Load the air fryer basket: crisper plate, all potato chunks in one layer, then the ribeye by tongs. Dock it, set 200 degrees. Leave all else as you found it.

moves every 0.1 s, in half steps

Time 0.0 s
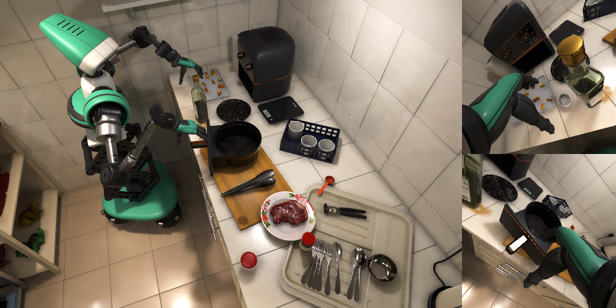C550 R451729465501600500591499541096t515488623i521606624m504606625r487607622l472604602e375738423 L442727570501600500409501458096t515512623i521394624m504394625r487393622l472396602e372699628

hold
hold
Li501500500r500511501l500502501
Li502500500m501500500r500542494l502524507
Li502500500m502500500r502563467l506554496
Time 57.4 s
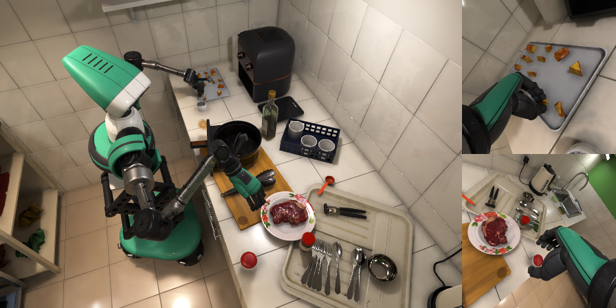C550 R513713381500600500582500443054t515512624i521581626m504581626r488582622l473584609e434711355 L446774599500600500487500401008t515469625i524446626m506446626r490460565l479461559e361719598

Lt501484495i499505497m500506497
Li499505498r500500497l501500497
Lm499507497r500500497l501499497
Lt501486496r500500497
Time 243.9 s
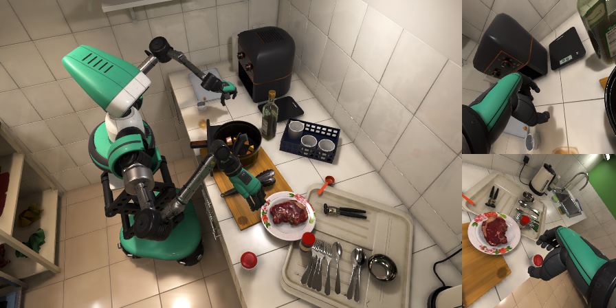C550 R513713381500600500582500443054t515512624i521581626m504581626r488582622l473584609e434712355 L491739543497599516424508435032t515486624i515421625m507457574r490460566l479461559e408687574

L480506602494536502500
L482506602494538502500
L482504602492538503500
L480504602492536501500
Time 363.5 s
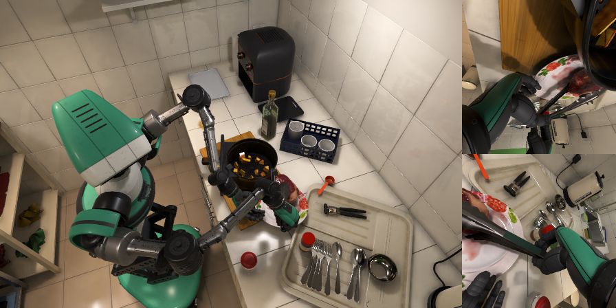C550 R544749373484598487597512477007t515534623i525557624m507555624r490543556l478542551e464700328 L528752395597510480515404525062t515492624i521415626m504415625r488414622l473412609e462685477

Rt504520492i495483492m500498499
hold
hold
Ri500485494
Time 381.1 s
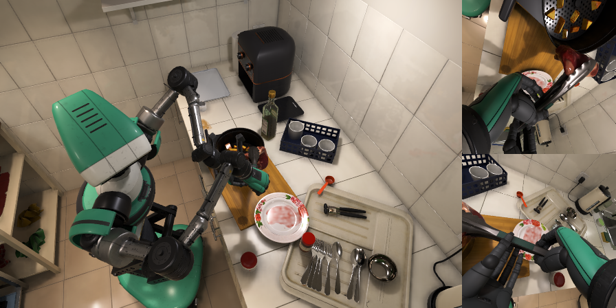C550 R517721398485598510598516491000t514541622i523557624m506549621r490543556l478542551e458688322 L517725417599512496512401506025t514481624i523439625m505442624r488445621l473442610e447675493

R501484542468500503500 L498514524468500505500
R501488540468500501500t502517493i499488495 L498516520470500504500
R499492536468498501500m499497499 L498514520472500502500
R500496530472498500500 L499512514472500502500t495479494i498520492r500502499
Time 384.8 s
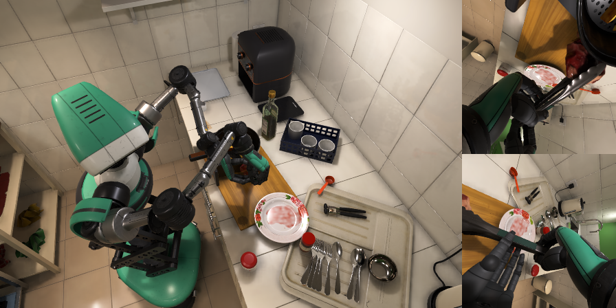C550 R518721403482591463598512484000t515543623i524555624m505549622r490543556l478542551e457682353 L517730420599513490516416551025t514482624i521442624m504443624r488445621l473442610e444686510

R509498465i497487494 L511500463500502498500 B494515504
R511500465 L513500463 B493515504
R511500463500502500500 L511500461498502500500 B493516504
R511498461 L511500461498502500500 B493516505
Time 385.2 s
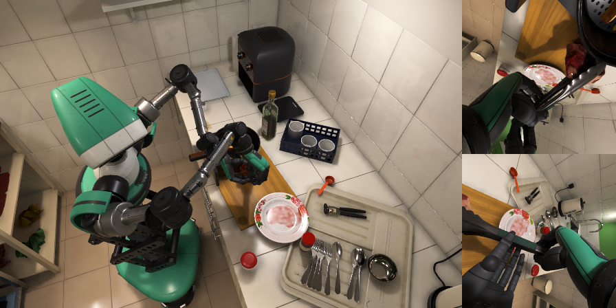C550 R518721403482591463598512484000t514543623i523554624m505549622r490543556l478542551e455682355 L517730420599512490516416551025t514482624i521442624m504443624r488445621l473442610e445684510

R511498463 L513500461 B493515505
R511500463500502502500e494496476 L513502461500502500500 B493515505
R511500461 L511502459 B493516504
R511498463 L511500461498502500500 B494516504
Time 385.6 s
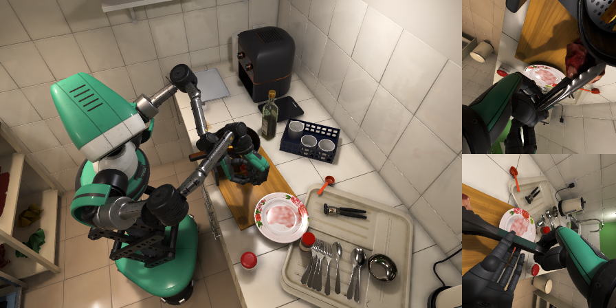C550 R517721403482591463598513484000t514543623i523554624m505549622r490543556l478542551e452682357 L517730420599512490516415551025t514483624i521442624m504443623r488445621l473442610e445684510

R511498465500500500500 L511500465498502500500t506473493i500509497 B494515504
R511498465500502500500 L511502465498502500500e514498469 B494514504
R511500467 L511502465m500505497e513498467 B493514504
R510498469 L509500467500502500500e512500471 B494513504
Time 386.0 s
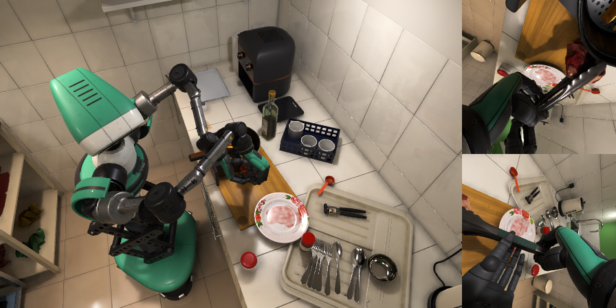C550 R518721403482591463598513484000t514543623i523554624m505549622r490543556l478542551e449683359 L517730420599513490516416551025t515483624i521442624m504443623r488445621l473442610e445683510

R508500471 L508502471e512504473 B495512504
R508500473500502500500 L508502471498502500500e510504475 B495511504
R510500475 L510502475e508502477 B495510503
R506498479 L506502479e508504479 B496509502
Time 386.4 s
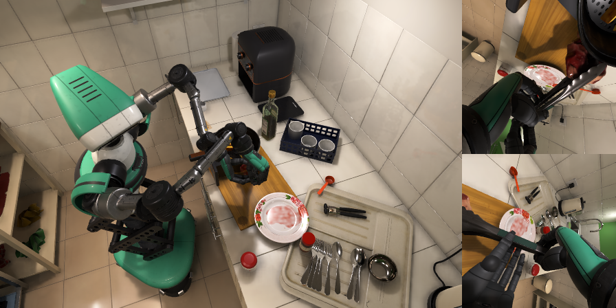C550 R517721403482591463598513484000t514543623i523554624m505549622r490543556l478542551e447683361 L517730420599513490516416551025t515483624i521442624m504443623r488445621l473442610e444684510

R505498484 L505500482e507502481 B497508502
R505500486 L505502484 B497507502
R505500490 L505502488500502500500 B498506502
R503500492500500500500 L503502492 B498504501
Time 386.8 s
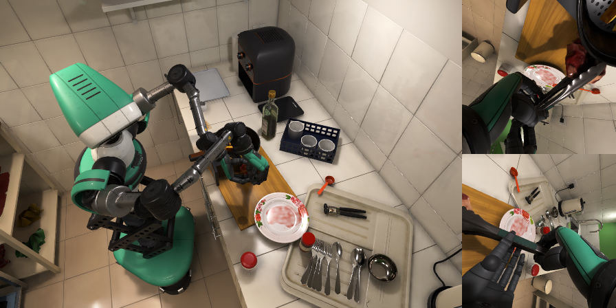C550 R517721403482591463598513484000t514543623i523554624m505549622r490543556l478542551e446684362 L517730420599513490516415551025t515483624i521442624m504443623r488445621l473442610e443684510

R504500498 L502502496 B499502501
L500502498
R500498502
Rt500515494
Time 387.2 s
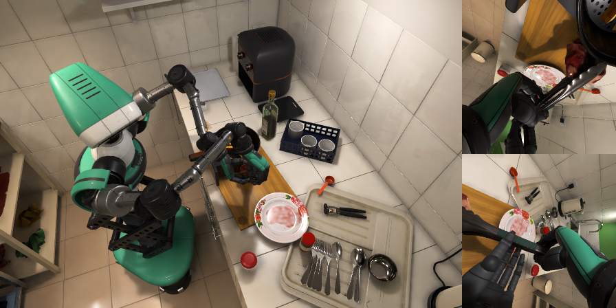C550 R518721403482591463598512484000t514543623i523554624m505549622r490543556l478542551e445684362 L517730420599513490516415551025t515483624i521442624m504443623r488445621l473442610e443684510

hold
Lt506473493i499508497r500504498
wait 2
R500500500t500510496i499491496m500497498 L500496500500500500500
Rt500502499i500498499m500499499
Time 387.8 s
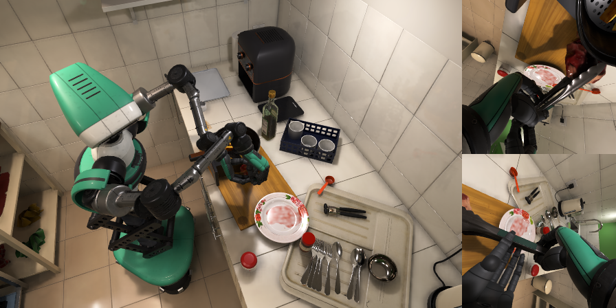C550 R518721403482591463598512484000t514543623i523554623m505549622r490543556l478542551e445684362 L517730420599513490516415551025t515482624i521442624m504443623r487446621l473442610e443684510

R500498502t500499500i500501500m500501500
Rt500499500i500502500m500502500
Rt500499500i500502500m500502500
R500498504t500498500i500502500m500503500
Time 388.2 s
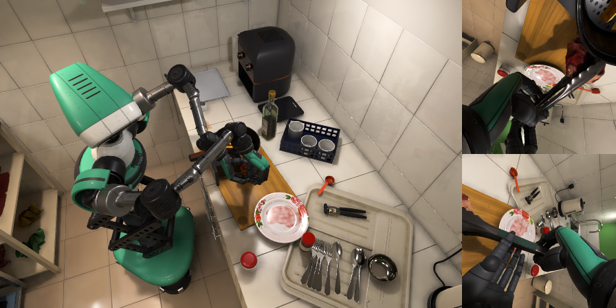C550 R518721403482591463598512484000t514540623i523556624m505550622r490543556l478542551e445684362 L517730420599513490516415550025t515482624i521441624m504443623r487445621l473442610e443684509

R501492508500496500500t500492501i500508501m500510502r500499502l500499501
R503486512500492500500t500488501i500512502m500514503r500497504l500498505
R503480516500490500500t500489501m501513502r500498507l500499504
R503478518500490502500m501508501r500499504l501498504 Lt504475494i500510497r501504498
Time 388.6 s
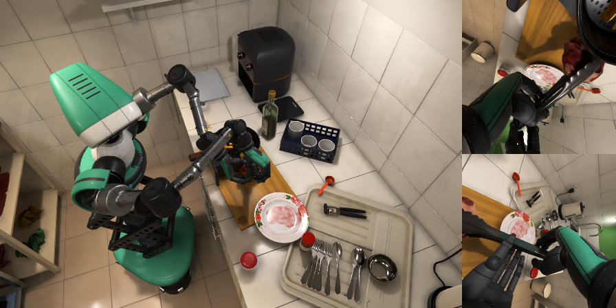C550 R518718406484591462599513489021t514529624i523567625m505564624r490540560l478540554e446683364 L517729420599513490516415550025t516481624i521440624m504443623r487446621l473442610e443684509

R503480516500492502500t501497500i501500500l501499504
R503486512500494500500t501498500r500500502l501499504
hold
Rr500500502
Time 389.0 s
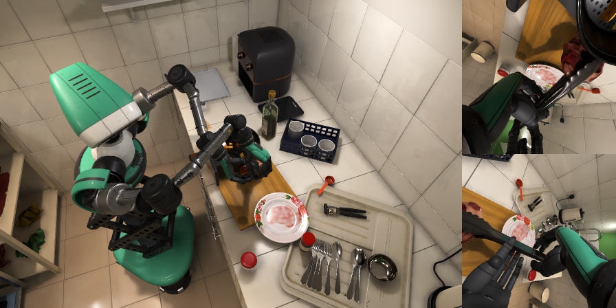C550 R519715408485591461599513493026t515526624i524568626m506567625r490540564l479539559e446682366 L517730420599513490516415551025t517481624i521440625m504443623r488446620l473442610e443684509

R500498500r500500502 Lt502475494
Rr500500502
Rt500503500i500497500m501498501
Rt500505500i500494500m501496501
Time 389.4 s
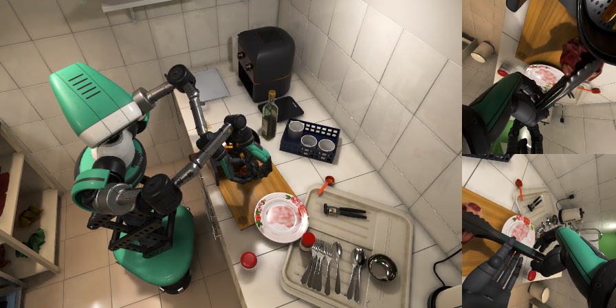C550 R519715408485591461599513493026t515526624i524567626m506567625r490540566l479539559e446682366 L517730420599513490516415551025t516481624i521440625m504443623r488446620l473442610e443684509

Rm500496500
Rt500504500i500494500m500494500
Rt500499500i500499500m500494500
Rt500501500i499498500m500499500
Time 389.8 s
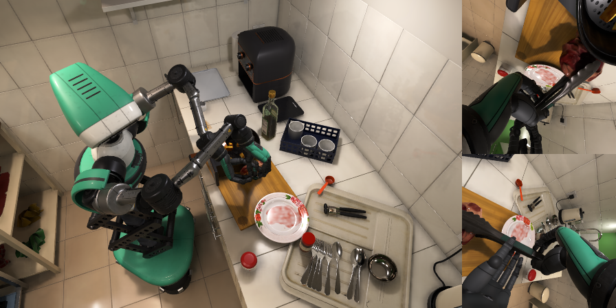C550 R519715408485591461599513493018t515529625i524562626m507562626r490540566l479539559e446682366 L517730420599513490516415551025t516481624i521440625m504443623r488446620l473442610e443684510

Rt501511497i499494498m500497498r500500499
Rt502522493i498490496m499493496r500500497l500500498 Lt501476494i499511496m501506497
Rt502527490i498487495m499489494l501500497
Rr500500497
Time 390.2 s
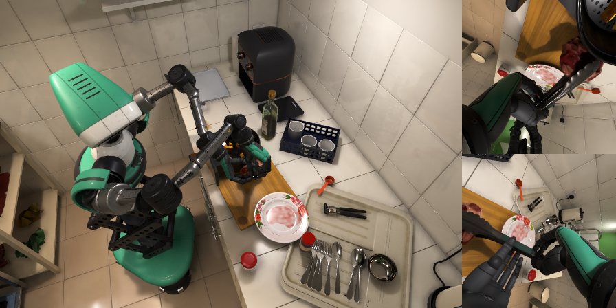C550 R519715408485591461599513493015t515531624i524561625m506561625r490540564l479539557e446682366 L517730420599513490516415551024t516481624i521440625m505443623r488446620l473442610e443684510

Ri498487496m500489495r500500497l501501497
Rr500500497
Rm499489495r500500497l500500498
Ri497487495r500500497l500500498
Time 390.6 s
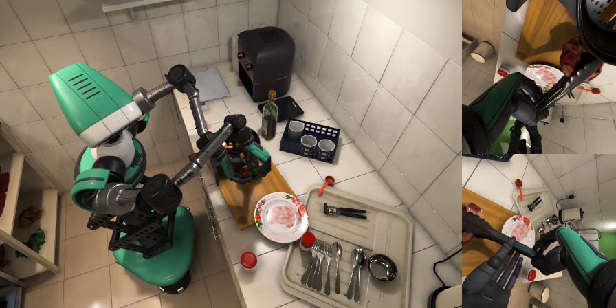C550 R519715408485591461599513493015t515531624i524561626m506561625r490540560l479539554e446682366 L517730420599513490516415551024t516481624i521440625m505443623r488446620l473442610e443684510

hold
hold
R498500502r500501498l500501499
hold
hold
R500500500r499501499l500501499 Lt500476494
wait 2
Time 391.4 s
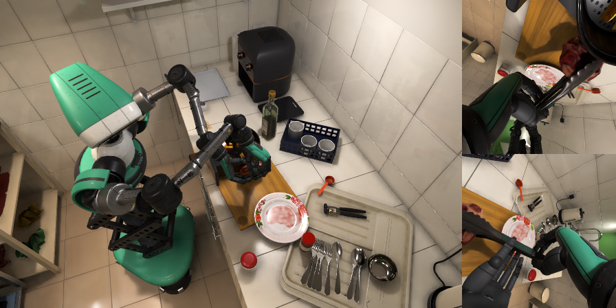C550 R519715408485591461599513493015t515531624i523561625m506561625r490542556l478541551e446682366 L517730420599513490516415551024t516481624i521440625m505443623r488446620l473442610e443684510

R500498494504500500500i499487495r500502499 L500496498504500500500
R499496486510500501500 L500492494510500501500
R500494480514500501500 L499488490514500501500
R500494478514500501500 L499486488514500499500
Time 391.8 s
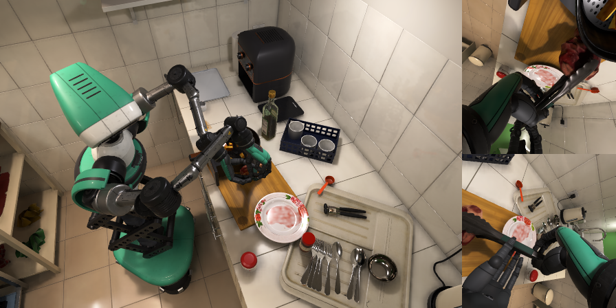C550 R519715406485593467599514494015t515531624i524560625m506561625r490543556l478541551e445683363 L517729419599514490517413545024t516480624i521439625m505442623r488446620l473442610e443682507

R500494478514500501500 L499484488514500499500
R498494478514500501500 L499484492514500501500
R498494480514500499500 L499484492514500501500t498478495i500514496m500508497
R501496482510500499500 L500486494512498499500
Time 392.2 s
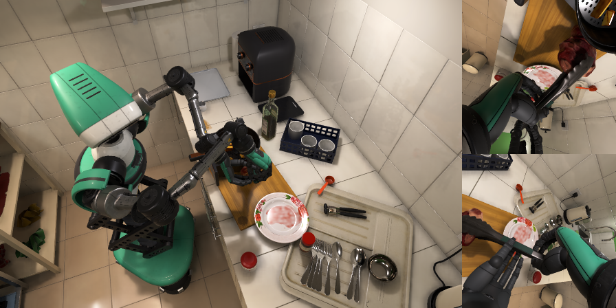C550 R519714403485596475599515496015t516531624i524560625m506561625r490543556l478541551e444684357 L517727416598515491518409538024t517478624i521438625m505441623r488446620l473442610e443680501

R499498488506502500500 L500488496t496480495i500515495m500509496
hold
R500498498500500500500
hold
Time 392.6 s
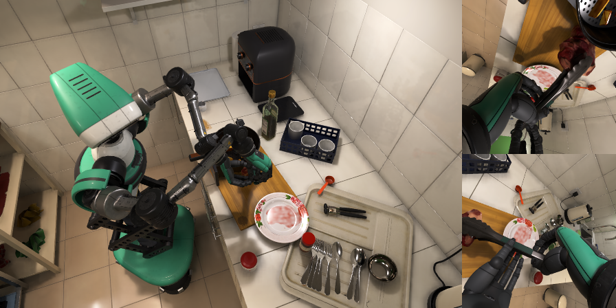C550 R519713402485597479599515496015t516531624i524560625m506561625r490543556l478541551e443685355 L517726415598516493517408534024t518478624i521437626m504441624r488446620l473442610e443680499

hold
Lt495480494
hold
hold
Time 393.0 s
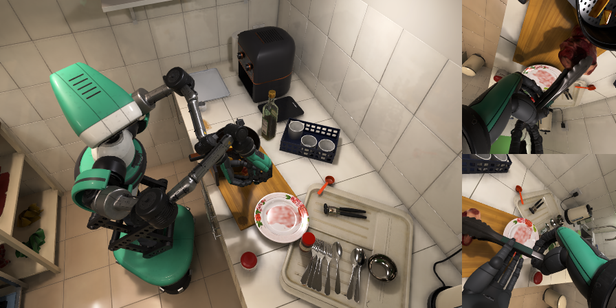C550 R519713402485597479599515496015t516531624i524560625m506561625r490543556l478541551e443685355 L517726415598516493517408534023t518478624i521437626m504441624r488446620l473442610e443680499

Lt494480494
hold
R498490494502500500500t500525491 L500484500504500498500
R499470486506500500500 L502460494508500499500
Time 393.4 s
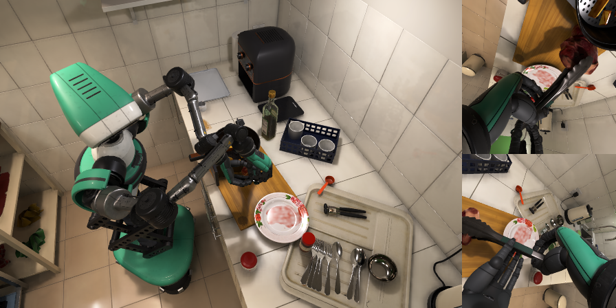C550 R519713402485597480599515496015t516531624i524560625m506561625r490543556l478541551e443685355 L517725415598516493517407534023t517478624i521437626m504441624r488446620l473442610e443680499

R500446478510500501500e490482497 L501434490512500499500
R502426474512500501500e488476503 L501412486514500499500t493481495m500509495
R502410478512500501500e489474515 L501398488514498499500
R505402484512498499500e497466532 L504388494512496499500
